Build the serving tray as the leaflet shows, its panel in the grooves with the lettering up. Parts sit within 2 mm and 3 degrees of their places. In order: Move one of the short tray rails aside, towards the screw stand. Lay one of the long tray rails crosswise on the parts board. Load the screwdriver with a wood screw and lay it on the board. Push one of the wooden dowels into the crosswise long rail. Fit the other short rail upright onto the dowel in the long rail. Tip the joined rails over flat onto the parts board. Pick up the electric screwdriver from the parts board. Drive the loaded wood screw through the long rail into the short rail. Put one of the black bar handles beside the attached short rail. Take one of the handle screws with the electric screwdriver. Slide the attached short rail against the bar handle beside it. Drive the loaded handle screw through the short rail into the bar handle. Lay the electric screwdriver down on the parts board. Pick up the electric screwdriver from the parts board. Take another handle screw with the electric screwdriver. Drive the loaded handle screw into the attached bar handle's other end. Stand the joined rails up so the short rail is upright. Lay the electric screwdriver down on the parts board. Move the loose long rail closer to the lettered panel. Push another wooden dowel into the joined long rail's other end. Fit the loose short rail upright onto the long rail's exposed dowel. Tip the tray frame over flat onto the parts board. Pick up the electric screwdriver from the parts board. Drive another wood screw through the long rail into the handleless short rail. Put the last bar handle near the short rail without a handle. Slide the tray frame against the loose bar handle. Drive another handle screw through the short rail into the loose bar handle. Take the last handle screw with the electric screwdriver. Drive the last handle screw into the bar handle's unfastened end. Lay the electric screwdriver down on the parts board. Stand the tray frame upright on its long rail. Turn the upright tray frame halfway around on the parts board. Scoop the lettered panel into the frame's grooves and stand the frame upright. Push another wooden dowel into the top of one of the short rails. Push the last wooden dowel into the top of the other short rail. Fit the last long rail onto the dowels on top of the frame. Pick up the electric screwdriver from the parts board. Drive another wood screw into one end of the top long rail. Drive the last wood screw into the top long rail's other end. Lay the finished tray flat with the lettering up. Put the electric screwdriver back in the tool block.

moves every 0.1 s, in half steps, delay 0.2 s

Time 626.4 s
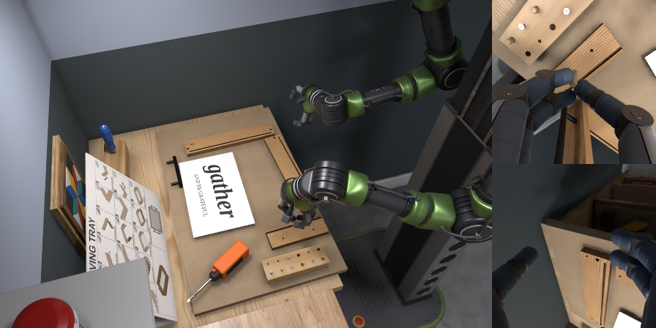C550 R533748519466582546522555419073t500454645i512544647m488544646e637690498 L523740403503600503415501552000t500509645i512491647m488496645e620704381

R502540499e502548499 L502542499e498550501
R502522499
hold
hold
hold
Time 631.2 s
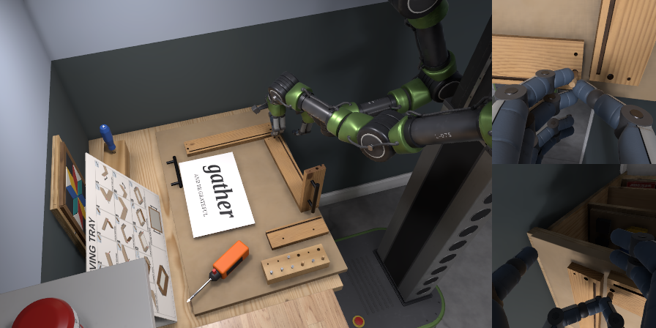C550 R533756519466582546522555419073t500454645i512544647m488544646e637699498 L515756506501600493471507596000t500507645i512491647m488498645e577685430

hold
hold
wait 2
Lt500497499i500506498m500501500
Lt500501500i500501500m500501500
Lt500502500i500498500m500498500
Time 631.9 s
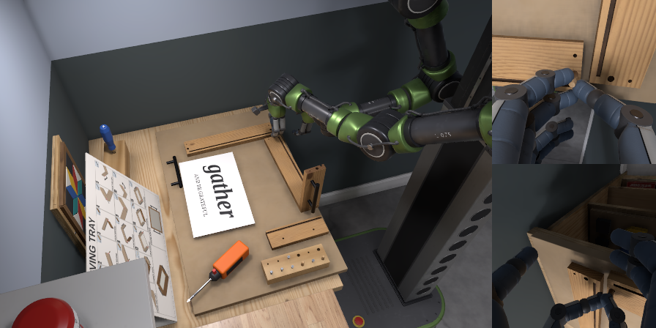C550 R533756519466582546522555419073t500454645i512544647m488544646e637699498 L515757506501600493471507596000t500508645i512491647m488498645e577685430

Lt500502500i500497500m500497500
Lt500503500i500496500m500495500
Lt500506500i500494500m500491501
Lt500506500i500496499m500491501
Lm500492501
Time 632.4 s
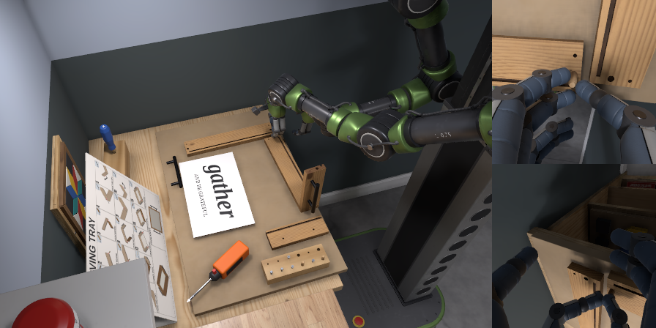C550 R533756519466582546522555419073t500454645i512544647m488544646e637699498 L515757506501600493471507596008t500513645i512486647m488492645e577685430

Lm500495501
hold
hold
hold
L501484497m500499500
L503472497
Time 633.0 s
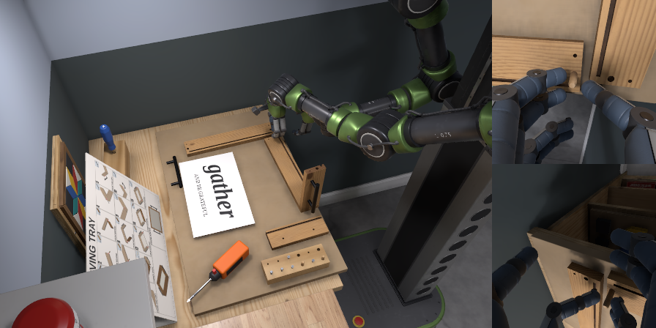C550 R533756519466582546522555419073t500454645i512544647m488544646e637699498 L515757506501600493471507596014t500516645i512484646m488485646e577685430

L504468486
L504476475
L504492471
L504504475
hold
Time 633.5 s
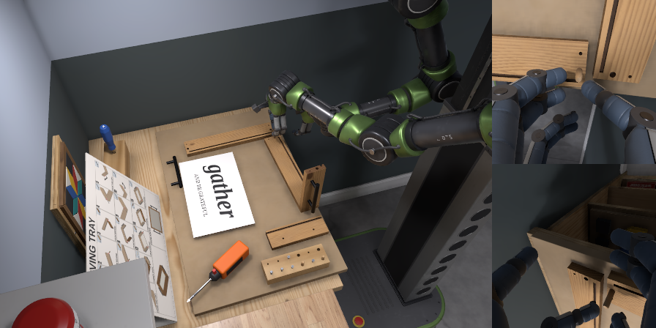C550 R533756519466582546522555419073t500454645i512544647m488544646e637699498 L515753503501600493472507596015t500516645i512484646m488485646e579688427

L501504491
hold
hold
hold
L501504497t500501501
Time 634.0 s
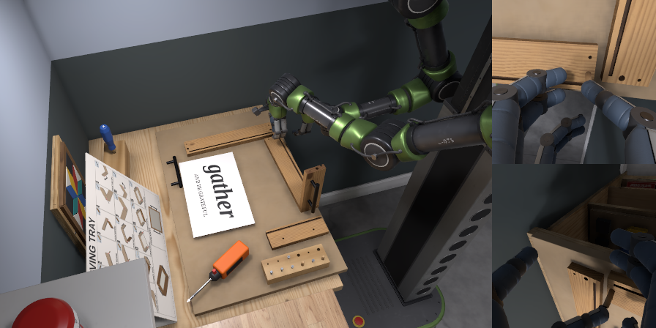C550 R533756519466582546522555419073t500454645i512544647m488544646e637699498 L515753501501600493471507596015t500516645i512484646m488484646e579689426

L501508497
L501512497
L503512497
L503514497498500501500
Lt500502501
L503514497t500503501
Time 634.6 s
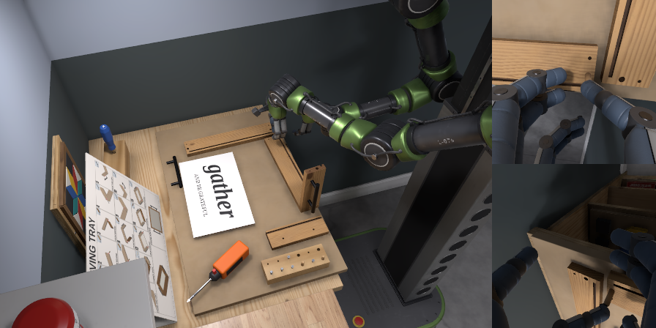C550 R533756519466582546522555419073t500454645i512544647m488544646e637699498 L515754502501600493471507596014t500515645i512484646m488484646e579689426

L504514494
L504516494
Lt500505502
hold
L504516494
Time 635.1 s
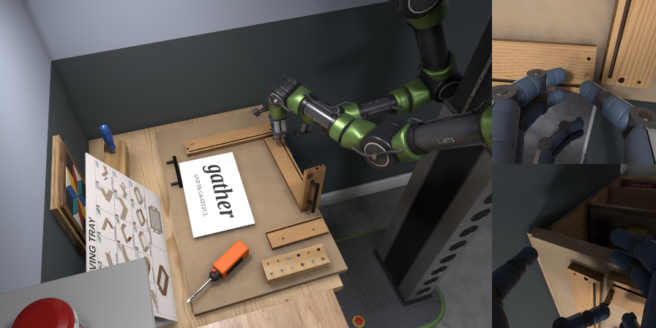C550 R533756519466582546522555419073t500454645i512544647m488544646e637699498 L515755502500600493471506596013t500515644i512484646m488484646e579689426

Lt500506503
hold
L504516492t500507503
hold
Lt500508503
hold
L504518494
Lt500509503
hold
Lt500509504
Lt500510504
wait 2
L501492497t500511504
L503484497
L503474497
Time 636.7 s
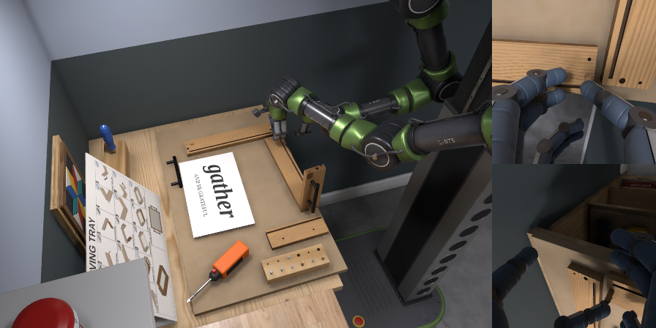C550 R533756519466582546522555419073t500454645i512544647m488544646e637699498 L515755502500600494471506596014t500515645i512484646m488484646e579689426

L502468499t500499499
L504472499t500493497
L504482499t500492497
hold
hold
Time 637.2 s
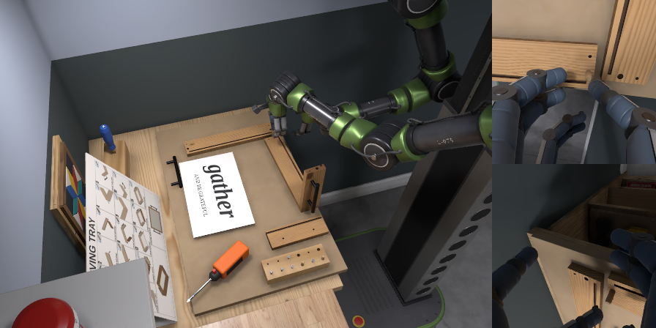C550 R533756519466582546522555419073t500454645i512544647m488544646e637699498 L515751501501600492471507596019t500520647i512484646m488484646e579690426

hold
L502492489502500499500t500504499i500496500m500495500
L503486480t500513499i500487500m500487500
L503482473503502497500t500521500i500479500m500479500
L502484476t500525500i500474500m500474500
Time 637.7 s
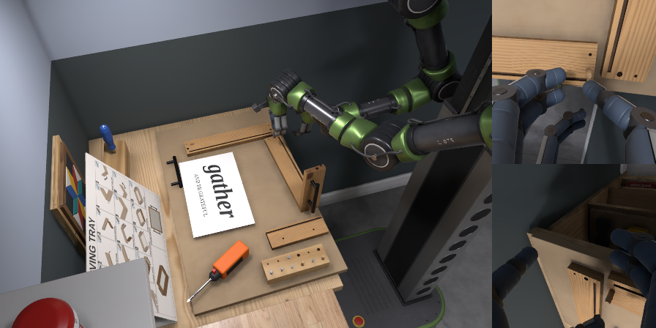C550 R533756519466582546522555419073t500454645i512544647m488544646e637699498 L515749500501600493471507596030t500524645i512478646m488477646e580691425

L502488482t500519500i500480500m500480500
hold
Lt500505500
L502498499
hold
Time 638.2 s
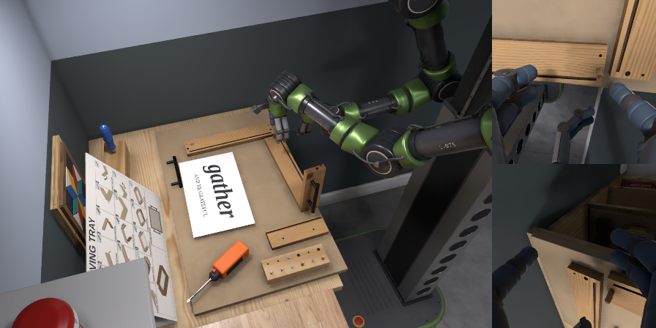C550 R533756519466582546522555419073t500454645i512544647m488544646e637699498 L516747497502600494472507596075t500547645i512455646m488455647e580692423

hold
R502494499 L501494497
R502484499e501484497 L501484497e500486500
R502466499e501468497 L502466499e500468500
R504448499e501452497 L502448499e500454500
R504438499e502446499 L504438499e500448500
R503436497e502446499 L504436499e500446500
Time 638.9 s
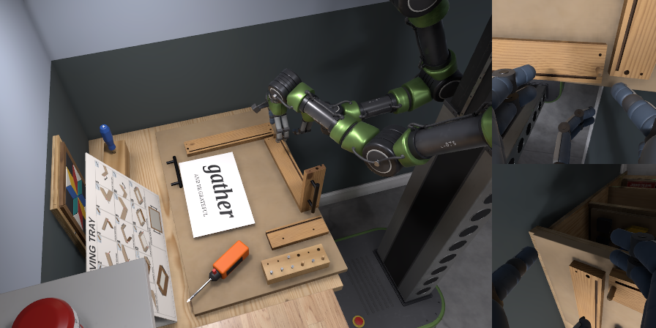C550 R533753519466582546522555419073t500454645i512544647m488544646e637695498 L515744497502600494472507596076t500547645i512454646m488454647e580688423

R501440497e501446497 L504440499e500446500
R501444497e499446498 L502444499e500446500
R502446499e501446497 L502446499e500446500
R502448499e499446498 L501448497e500446500
R502448499e499446498 L501448497e500446500
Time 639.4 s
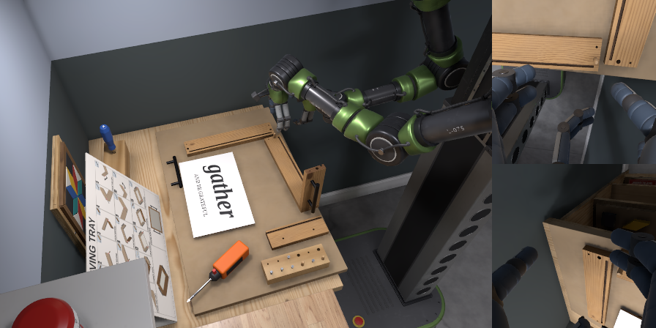C550 R533739519466582546522554419073t500454645i512544647m488544646e637684498 L515730497502600494472507596076t500547645i512454646m488454647e580677423

R501454497e499446498 L503454497e500446500
R503466497e497456497 L504466499e500456500
hold
L502494499
hold
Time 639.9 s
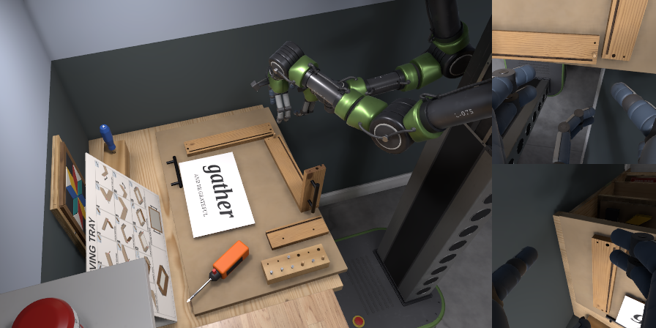C550 R533731519466582546522555419073t500454645i512544647m488544646e637674498 L516722497502600494472507596076t500547645i512454646m488454647e580667423

hold
L501504478502500499500
R502498499 L501510455
L500522423503500497500
L499526403504498494500
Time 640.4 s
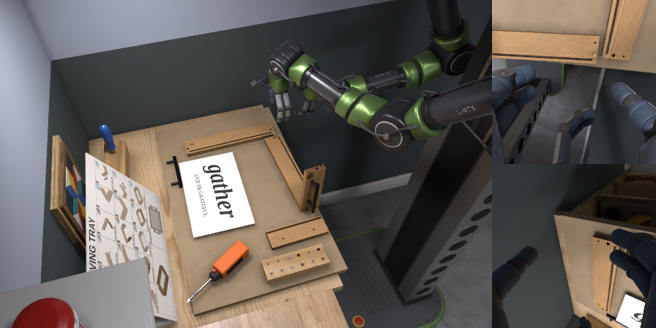C550 R533731519466582546522555419073t500454645i512544647m488544646e637674498 L515724494503600494472506596076t500547645i512454646m488454647e581669421

L499534386504498492500
L499536377504500492500
L497538374504500494500
L497538374506500494500
L497538374506500492500
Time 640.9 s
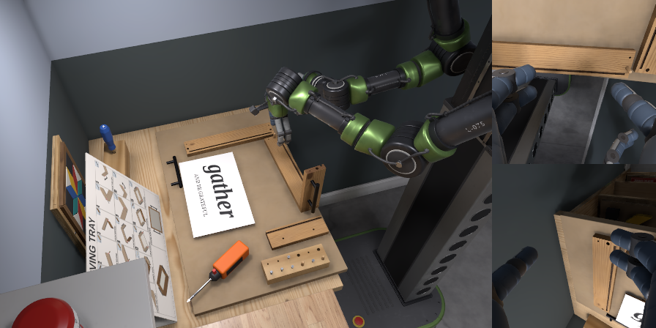C550 R533731519466582546522555419073t500454645i512544647m488544646e637674498 L515730473507600497472505596076t500547645i512454646m488454647e586677407

L497538372504500492500
L497538372504500492500
L499540371504498492500
L499540371504498492500
L499538373504500494500
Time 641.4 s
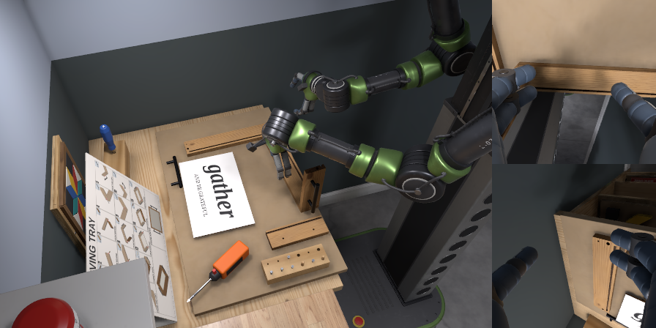C550 R533731519466582546522555419073t500454645i512544647m488544646e637674498 L514738447512599501472502596076t500547645i512454646m488454647e591682394

L497538374504500494500
L498538375504500492500
L498538382504500492500
L500534392504500492500
L499526413
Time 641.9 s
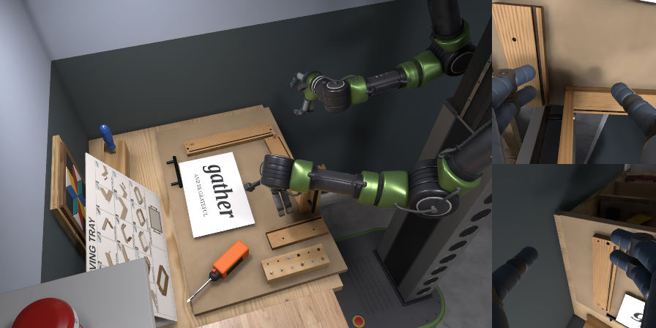C550 R533731519466582546522555419073t500454645i512544647m488544646e637674498 L513746421517598505472500596076t500547645i512454646m488454647e593683386

L500518434501500497500
L501510461
L501504480
hold
hold
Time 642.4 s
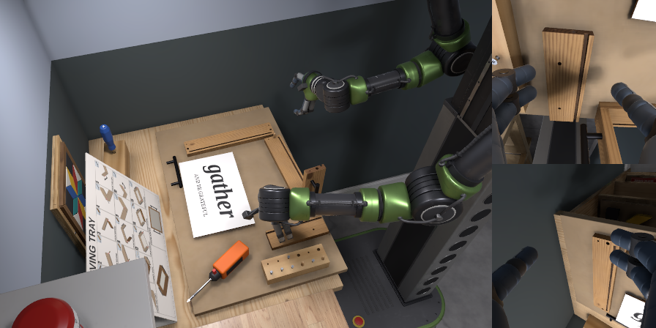C550 R533731519466582546522555419073t500454645i512544647m488544646e637674498 L513750408520598506472499596076t500547645i512454646m488454647e592683383

hold
L502518499500498500500i500501500
L501536497t500493500i500505500m500505500
L503554497t500498500i500502500m500502500
L503560497500498500500t500491499i500507500m500507500
L504556499t500501500i500499500m500499500
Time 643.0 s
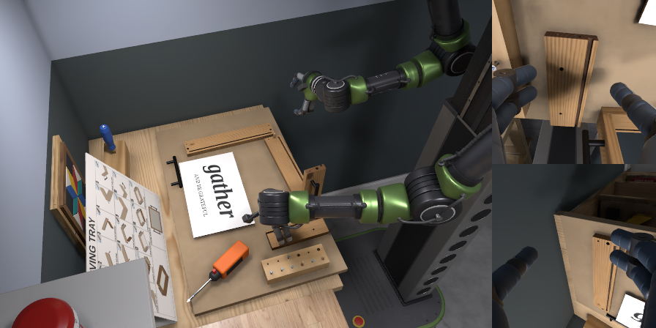C550 R533731519466582546522555419073t500454645i512544647m488544646e637674498 L513755407520598506471500596069t500543646i512457646m488457647e591683383

L502546499m500499500
L502528499
hold
hold
hold
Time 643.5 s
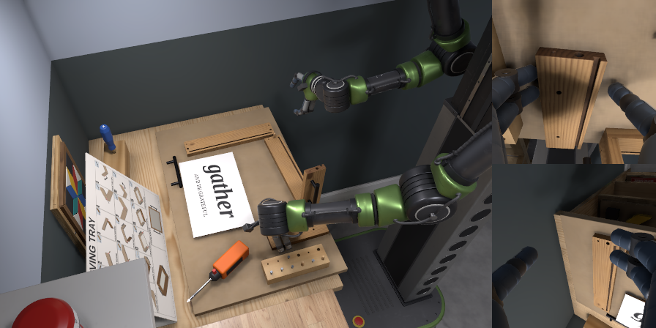C550 R533731519466582546522555419073t500454645i512544647m488544646e637674498 L513764407520598506470500595070t500544646i512457646m488457647e589682383

hold
Li500500501
hold
Lt500496500i500505501m500504500
Lt500488500i500512500m500512500
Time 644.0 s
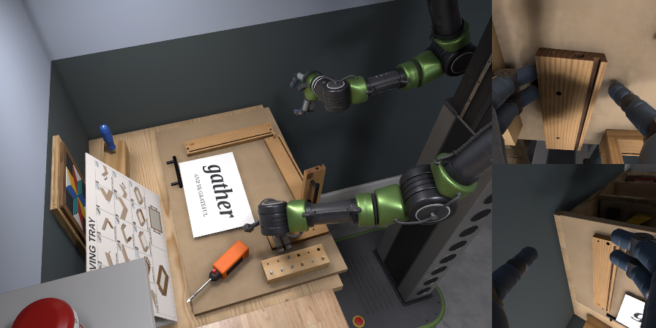C550 R533731519466582546522555419073t500454645i512544647m488544646e637674498 L513764407520598506470500595070t500544646i512457646m488457647e589682383

Lt500488500m500512500
Lt500495500i500512500m500499500
Lt500493499i500504500m500505499
Lt500478494i500514498m500519496
Lt500464486i500526494m500532491
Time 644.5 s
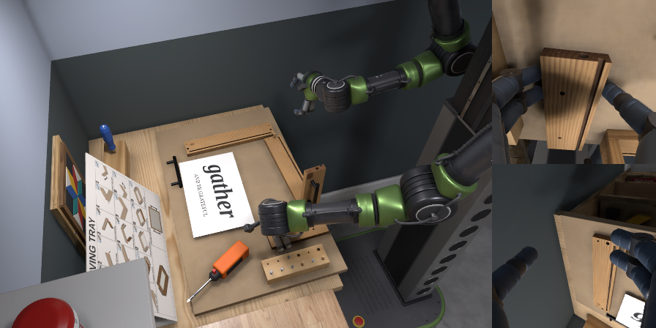C550 R533731519466582546522555419073t500454645i512544647m488544646e637674498 L513764407520598506470500595058t500536646i512461647m488461647e589682383

Lt500462484i500531492m500536490
Lt500463484i500533491m500538488
Li500534491m500539488
hold
hold
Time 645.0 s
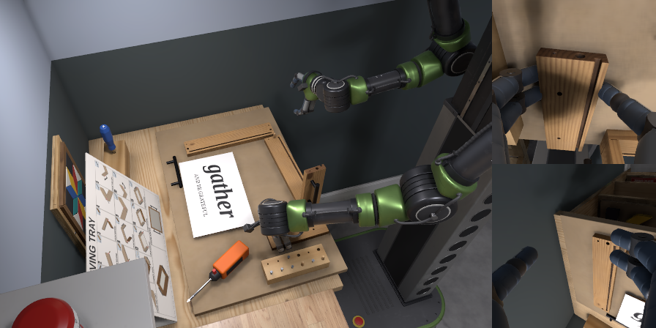C550 R533731519466582546522555419073t500454645i512544647m488544646e637674498 L513764407520598506470501595053t500532644i512461646m488462646e589682383

R513482495495496493500t500509500i500491500m500491500 L503476501
R528462490493494487500t500512500i500488500m500488500 L501452502503502501500
R543440485491490480500t500512500i500488500m500488500 L489430500505508509500
R555430481489488476500t500512500i500488500m500488500 L480422497508516516500
R550434480489488476500t500505500i500496500m500496500 L469428496513524525500
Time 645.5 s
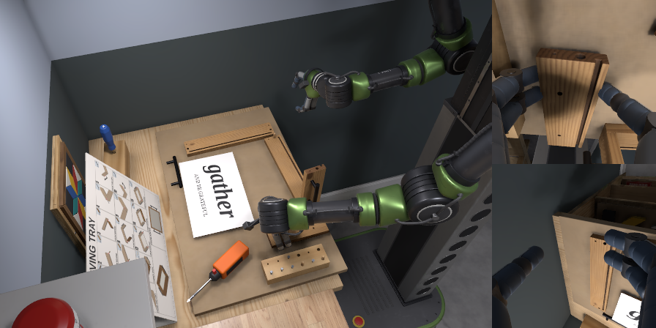C550 R536726518470585543527551418053t500464645i512534647m488534646e640672499 L512758407519598507471499596053t500532644i512462646m488462647e591683383

R541446483491490482500t500517495i500487497m500487497 L463438498515528529500
R524466489493494487500t500502500i500499500m500499500 L459448504518530532500
R511484496496496495500t500514496i500488497m500488497 L457452509518532534500
Rt500496502i500502501m500502501 L456454520518532534500
Rm500502501 L457454528518530534500
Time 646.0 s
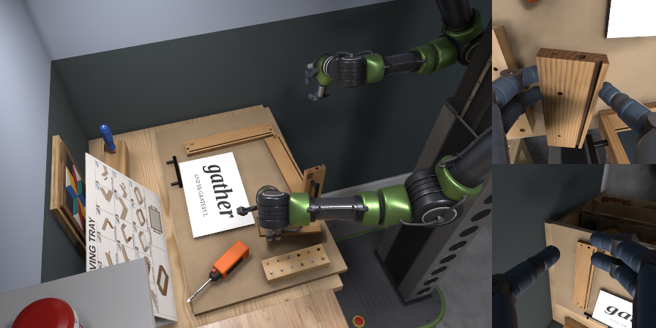C550 R543717515478591536538542418031t500477644i512524646m488524645e646668501 L505746408500599515492485599053t500532644i512462646m488462647e591683381

L461454539518530534500
L464454549518530534500
L466456561518530534500
L469456573520530533500
R502498499 L473458586520530533500
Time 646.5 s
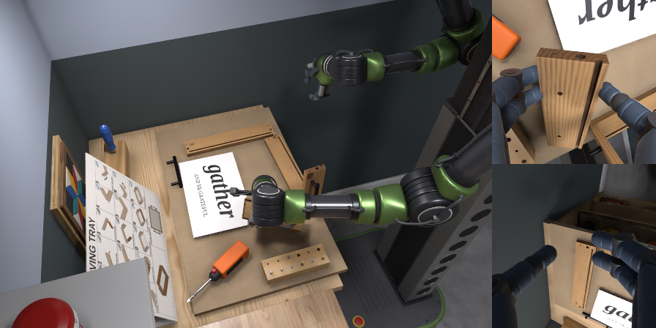C550 R544717515478591536539542418035t500474645i512526646m488526646e646667501 L495736416481594529518474595053t500532644i512462646m488462647e589682382

L478458593521530535500
L483460602521528535500
L490462608521528535500
L498466613523528534500
L503468616523528534500
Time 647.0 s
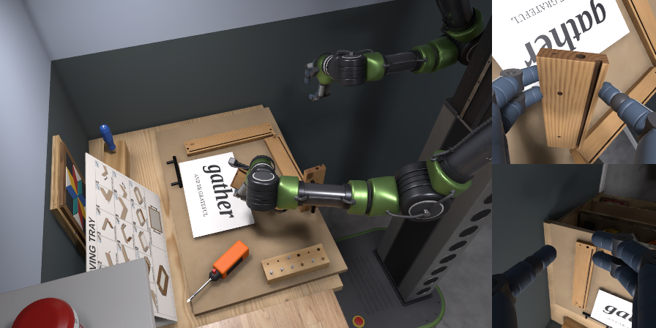C550 R543717515478591536539542418035t500473645i512526646m488526646e646668501 L490728436468582547544469584053t500532644i512462646m488462647e586680385

L510468617524528536500
L517470619522528537500
L525472618522526537500
L533476616521526535500
L542478612521526535500
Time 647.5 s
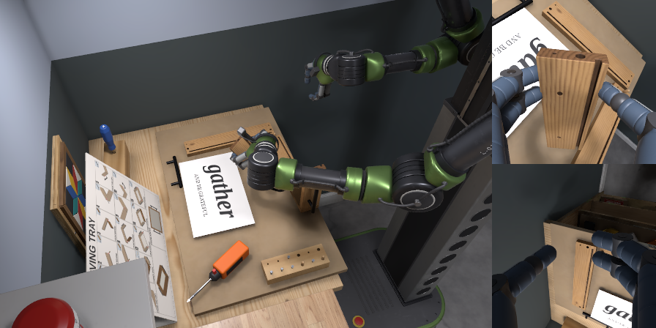C550 R543717515478591536539542418035t500473645i512526646m488526646e646668501 L491722461460564566567472568053t500532644i512462646m488462647e584679391

L547480608522526537500
L555480606522526537500
L558482603522526537500
L563484599522528537500
L565486594522526537500
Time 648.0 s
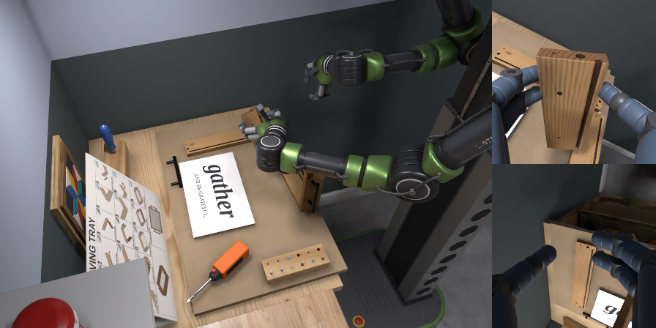C550 R543717515478591536539542418035t500473645i512526646m488526646e646668501 L500717484460543581584483551053t500532644i512462646m488462647e585679397

L565492587519524536500
L559500577518522532500
L544518552512516521500
L525532527
L512530509
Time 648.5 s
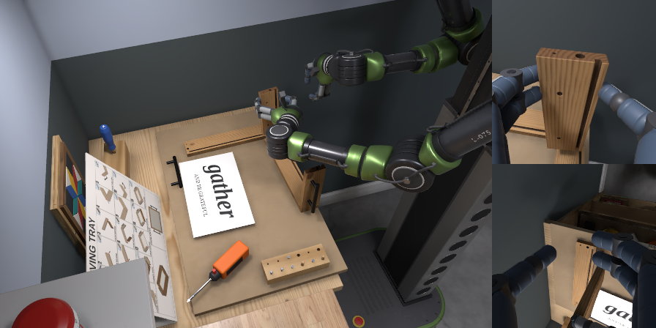C550 R543717515478591536539542418035t500473645i512526646m488526646e646668501 L512716502466522591594499535053t500532644i512462646m488462647e585677403

L504518501501502502500
hold
hold
hold
hold
